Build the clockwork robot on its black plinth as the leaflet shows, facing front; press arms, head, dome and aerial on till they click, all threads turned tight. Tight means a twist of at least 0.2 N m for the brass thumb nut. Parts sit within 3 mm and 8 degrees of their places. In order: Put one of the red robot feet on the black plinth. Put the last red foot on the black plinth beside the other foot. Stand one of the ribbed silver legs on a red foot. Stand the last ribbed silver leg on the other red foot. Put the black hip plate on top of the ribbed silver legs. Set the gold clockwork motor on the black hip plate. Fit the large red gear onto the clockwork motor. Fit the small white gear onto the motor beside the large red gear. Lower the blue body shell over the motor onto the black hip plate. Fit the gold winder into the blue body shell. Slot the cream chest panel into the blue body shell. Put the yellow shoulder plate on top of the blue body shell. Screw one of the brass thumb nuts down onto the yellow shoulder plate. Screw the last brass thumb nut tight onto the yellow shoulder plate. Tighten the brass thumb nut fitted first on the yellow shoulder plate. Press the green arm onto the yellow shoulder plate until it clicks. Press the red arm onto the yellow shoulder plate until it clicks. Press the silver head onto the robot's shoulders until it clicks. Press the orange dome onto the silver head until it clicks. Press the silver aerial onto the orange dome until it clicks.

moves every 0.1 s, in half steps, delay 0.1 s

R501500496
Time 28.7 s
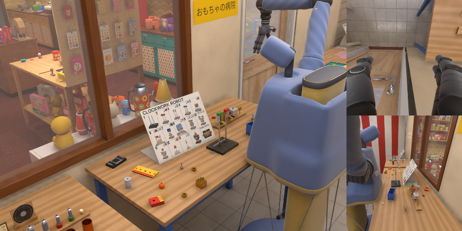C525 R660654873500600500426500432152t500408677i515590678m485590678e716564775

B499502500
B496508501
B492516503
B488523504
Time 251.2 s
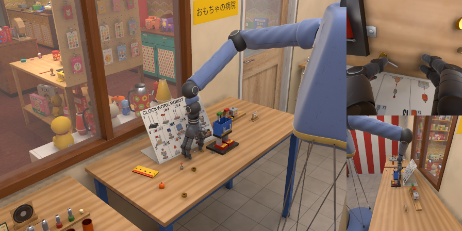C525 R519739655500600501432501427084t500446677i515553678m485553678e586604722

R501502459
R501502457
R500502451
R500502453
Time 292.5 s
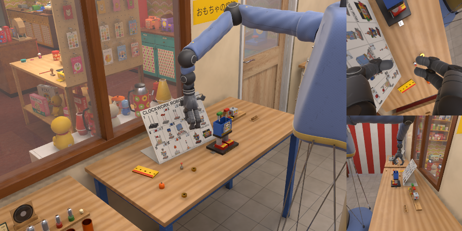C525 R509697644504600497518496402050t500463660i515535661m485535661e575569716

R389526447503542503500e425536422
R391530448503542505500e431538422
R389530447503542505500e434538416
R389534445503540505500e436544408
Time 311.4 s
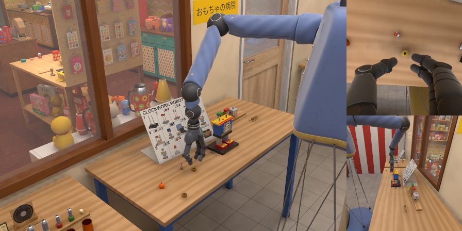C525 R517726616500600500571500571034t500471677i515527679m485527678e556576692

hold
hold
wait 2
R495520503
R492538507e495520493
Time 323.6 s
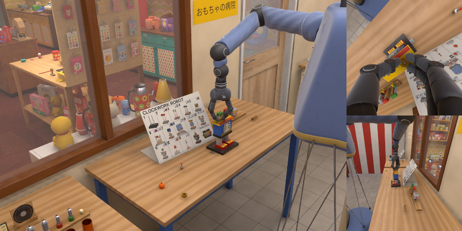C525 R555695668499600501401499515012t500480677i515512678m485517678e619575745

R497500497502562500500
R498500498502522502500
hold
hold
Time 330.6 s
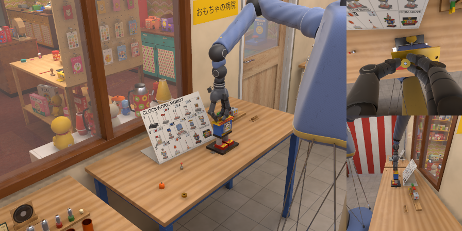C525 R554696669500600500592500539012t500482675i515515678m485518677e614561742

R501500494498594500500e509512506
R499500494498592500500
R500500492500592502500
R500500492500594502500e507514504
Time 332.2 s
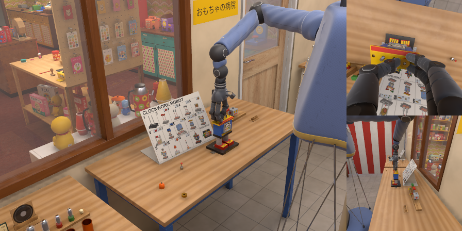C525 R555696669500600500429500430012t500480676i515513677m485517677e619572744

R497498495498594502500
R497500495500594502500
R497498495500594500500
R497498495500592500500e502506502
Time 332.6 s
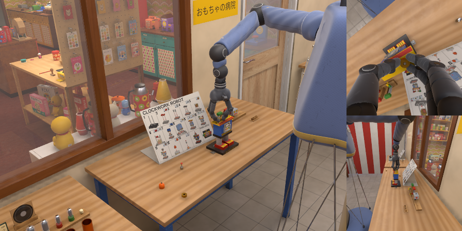C525 R555696669500600500400500502012t500480676i515513677m485517677e619575745

R499498496500572502500
R499498496502534502500
hold
hold
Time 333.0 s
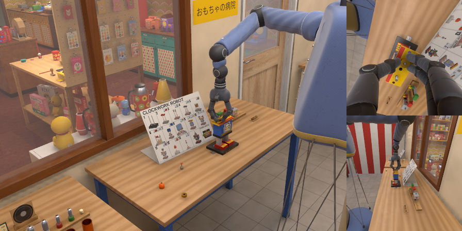C525 R555696668500600500410500543012t500481675i515513677m485517677e619576745

R499498496500498500500t500509496i500495497m500495498
R499498496500496500500t500503499i500498499m500498499
R501496496t500499500i500501500m500501500
R501494496500492502500t500498500i500502500m500502500e495456497
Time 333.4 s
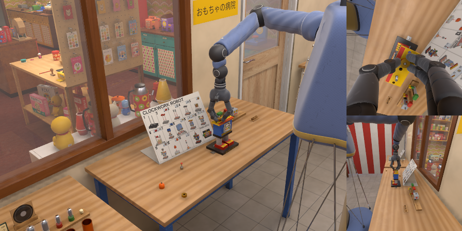C525 R555696668501600500409501541013t500481675i515514677m485518677e619576745

R500494498500460500500t500497500i500503500m500503500e491450494
R500496498500424500500t500496500i500504500m500504500
R502500500500410500500t500494500i500509500m500506500e500492498
R502498500502408500500t500496500m500504500
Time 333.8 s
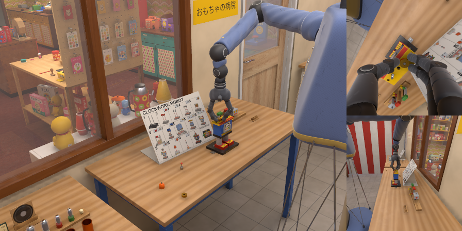C525 R555695668500600500401500512020t500477676i515517678m485521677e618570744

R500502498502408500500t500498501e495488497
R500504498500408498500
R500500500500408498500m500500501e497488497
R500500498500410500500
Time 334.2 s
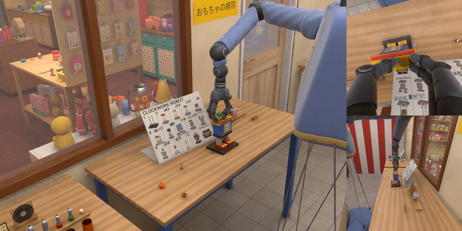C525 R555695669500600500423500437030t500473677i515525678m485525678e617566743

R500500498500410500500e500486500
R500500498500410500500
R498500498502410500500e500504500
R498500498502412500500
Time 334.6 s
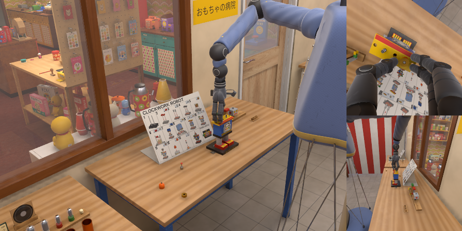C525 R555695669500600500481500402030t500473677i515525678m485525678e617565743

R498500498500412500500
R499500496500408500500e493486494
R501502496500408500500
R499500496502408500500
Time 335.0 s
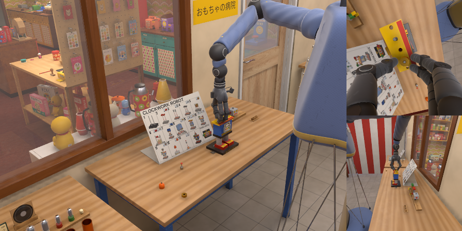C525 R554695669500600500541500409030t500473677i515525678m485525678e616564743

R501500496502410500500e495486497
R501500496500410500500
R501500496500408500500e495486495
R501502496502408498500
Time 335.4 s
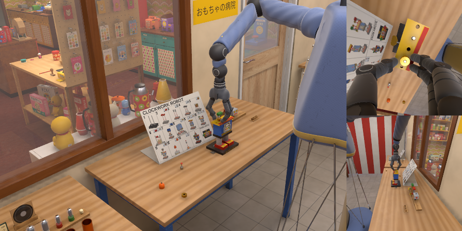C525 R554695669500600500594500466030t500473677i515525678m485525678e614560742

R499500496500408500500
R501500494500408500500e498486498
R503500497500406500500
R501500496500406500500e493482492
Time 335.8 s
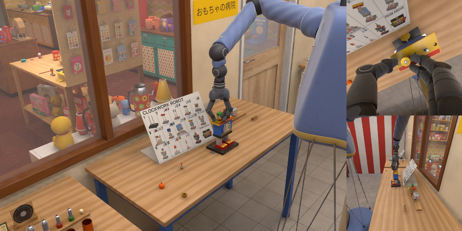C525 R554695668500600500593500536030t500473677i515525678m485525678e613557740

R501500496500408500500
R503500497502408500500
R503500497502408500500e497486497
R503500497500408500500
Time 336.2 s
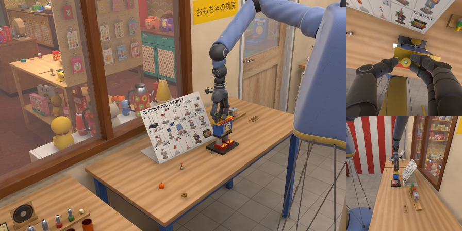C525 R554695668500600500546500589030t500473677i515525678m485525678e611554739

R503500497500410498500e495484495
R503500497500408498500
R503500497500408500500e497484495
R504500499500412500500
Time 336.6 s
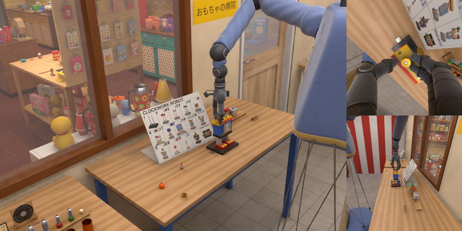C525 R555695668500600500477500597030t500473677i515525678m485525678e610550738

R502500498500440500500
hold
hold
hold
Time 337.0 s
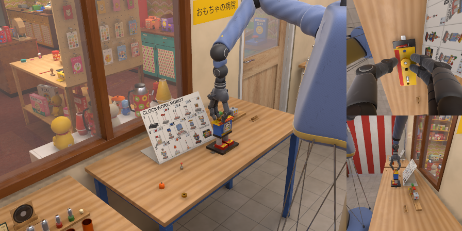C525 R555695668500600500445500583030t500473677i515525678m485525678e610549738

R501500496500500500500t500505500i500496501m500494500
hold
Rt500505500i500496501m500494500
Rt500505500i500494500m500499500
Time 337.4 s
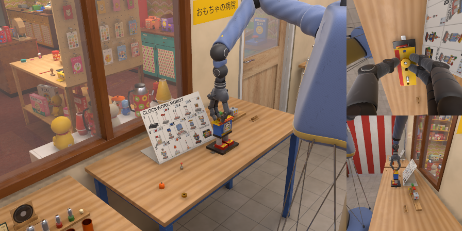C525 R555695668500600500445500583022t500477677i515522678m485522679e610549738

Rt500505500i500494499m500499499
Rt500505500i500494499
Rt500502499i500498499m500496499
Rt500507497i500495498m500492498
Rt500510496i500492497m500489497
Rt500510496i500492497
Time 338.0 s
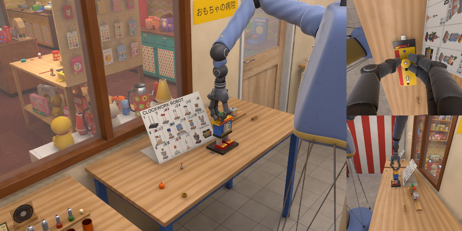C525 R555695668500600500445500583014t500482676i515517678m485521678e610549738

R500500498500514500500t500510496i500492497m500490497
R501500496500552500500e503506503
R501500496500582500500t500511496m500489497
R501500496500590500500i500492497m500489496
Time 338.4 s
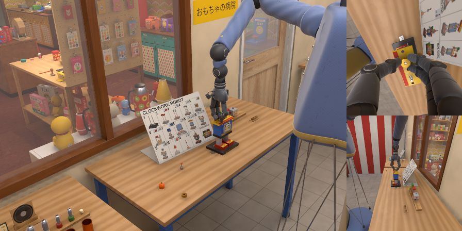C525 R555695668500600500477500597013t500482676i515516678m485520678e610551738

R501500496500592500500t500513495i500490497m500487496e505514505
R501500496500592500500t500513494i500489496m500487495
R501500496500592500500
R501500496500592500500e508514508
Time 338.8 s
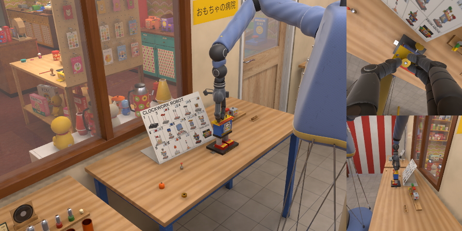C525 R554695668500600500538500593012t500483676i515516678m485519678e611553739

R503500497500592500500m500488496
R503500495500592500500e507512506
R503500495500592500500
R503500495500592500500
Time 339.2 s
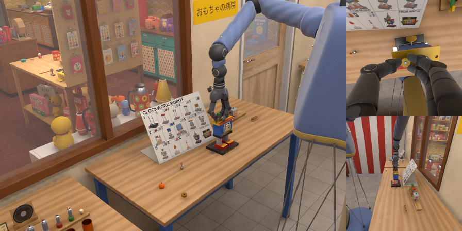C525 R554695669500600500593500538012t500482676i515516678m485518678e613557741

R503500495500594502500e507514504
R501500494500594502500m500491496
R501500494500592500500
R501500494500592500500e505512505
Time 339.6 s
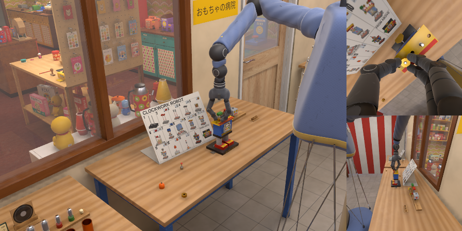C525 R554695669500600500595500468012t500482676i515516678m485517677e615561742

R502500492500592500500
R502500492500592502500
R500498492500592502500e509514506
R499498494498592500500t500515494i500491497m500492498e505508503
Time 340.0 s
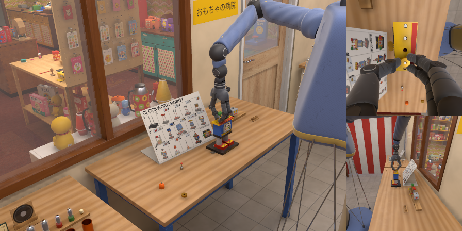C525 R555695670500600500551500414012t500481676i515515677m485517677e616564743

R499498494498592500500
R500498492500592502500e504512501
R500500492500594502500e505508503
R499500494500592502500
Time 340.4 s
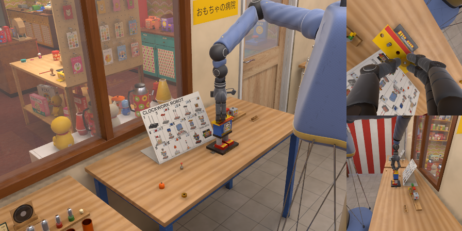C525 R555695669500600500481500402012t500481676i515515677m485517678e617566743

R497500493500592500500
R497498493500592500500e503512503
R497500493500592502500
R497500493500592502500e505508503
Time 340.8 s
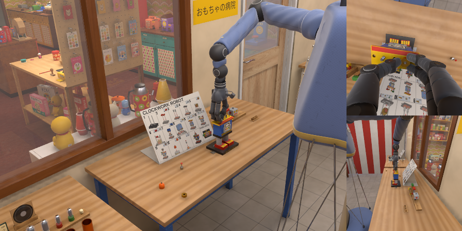C525 R556696669501600500422500438012t500481676i515514677m485517678e618569744

R497498493500592502500
R497500493500592502500
R497500493500592502500e504514501
R497498493500592500500
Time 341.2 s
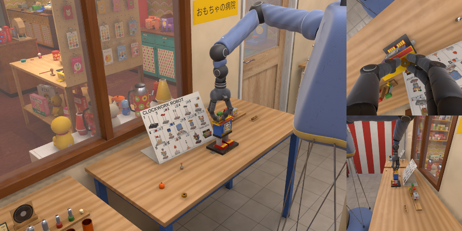C525 R556696669500600500400500494012t500481676i515514677m485517678e619571744

R497498493500584500500e502504502
R499500496500550502500
hold
hold
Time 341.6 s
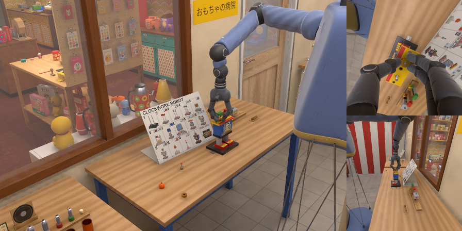C525 R555696668500600500409500542012t500482676i515515678m485518678e619572745

hold
Rt500511496i500494498m500494498
R499498496500498500500t500503499i500498499m500498499
Rt500499500i500501500m500501500
R498498498500492500500t500498500i500502500m500502500
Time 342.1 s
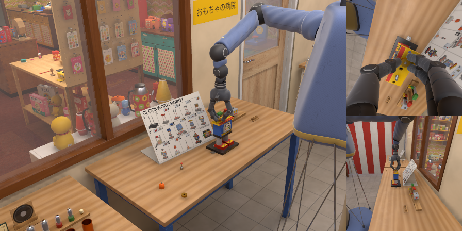C525 R555695668500600500409500541014t500481677i515516678m485519678e619572745

R500498498500460500500t500497500i500503500m500503500
R500498498500426500500t500496500i500505500m500504500
R502500498502412500500t500493500i500508500m500507500e500488500
R502502498502408500500t500493500m500504500
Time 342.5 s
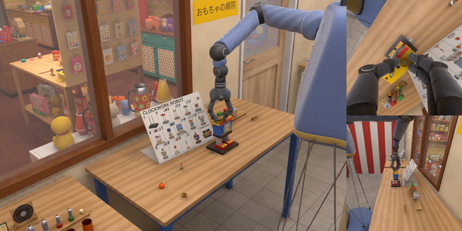C525 R555695668500600500400500504022t500476677i515520678m485522678e619572745

R500500498500408498500t500497500e495486497
R500500500500408498500
R498500500500408500500t500502500
R500500498500408500500e497486497
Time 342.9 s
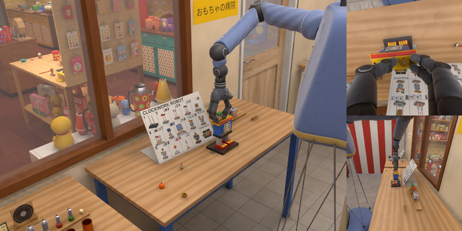C525 R555695669500600500422500437031t500472677i515525678m485526678e618569744

R500500498502408500500t500501500
R498500498502410500500
R498502498500410500500e495488495
R498500498500408500500
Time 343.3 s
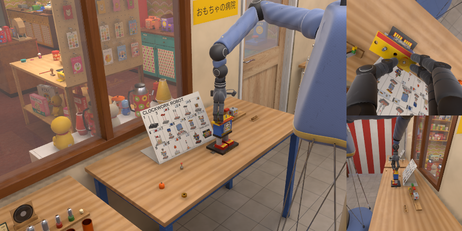C525 R555695669500600500490500400030t500473677i515525678m485526678e617566743

R499498496500408500500
R499498496500410500500e493486494
R500502498502408500500
R500500498502408500500
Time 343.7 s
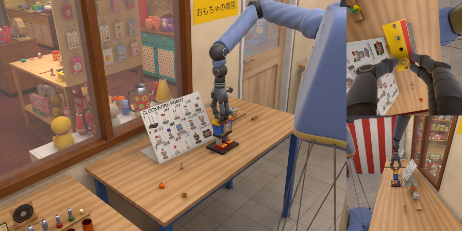C525 R554695669500600500558500418030t500473677i515525678m485526678e616563743

R501502496500410498500e495490497
R501500496500410498500
R499500494500408500500e493484494
R499500494500406500500
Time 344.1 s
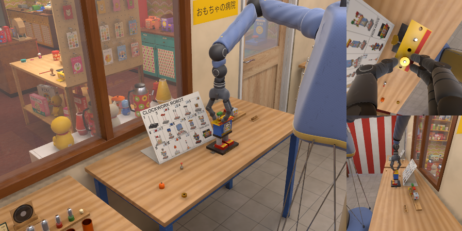C525 R554695669500600500597500476030t500473677i515525678m485526678e614560741

R501500496500404500500e497486497
R501500496500404500500
R503500497500404500500e495484495
R503502497500404500500
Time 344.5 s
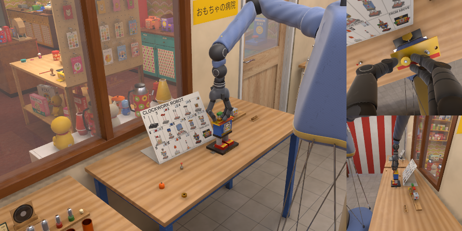C525 R554695668501600500588500548030t500473677i515525678m485526678e613557740

R501500496500404500500
R503500497500406500500e493484492
R503500497500408500500
R503500497500410500500
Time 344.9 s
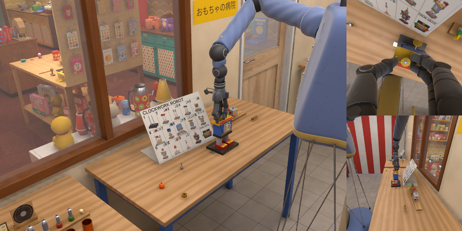C525 R554695668500600500542500591030t500473677i515525678m485526678e612554739

R505500497500408500500e497486495
R503500497500408500500
R503500497500410500500e497484495
R502500498500418500500
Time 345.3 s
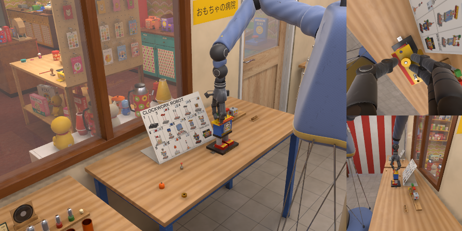C525 R555695668500600500464500593030t500473677i515525678m485526678e610550738

R500500498500452500500
hold
R503502497500498500500
R501500496
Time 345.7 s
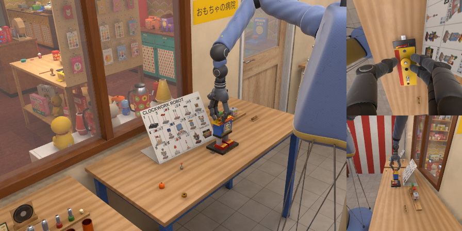C525 R555695668500600500445500583030t500473677i515525678m485526678e610549738

hold
R500500498t500505500i500495500m500494500
hold
Rt500505500i500495500m500494500
Rt500505500i500495500m500499500
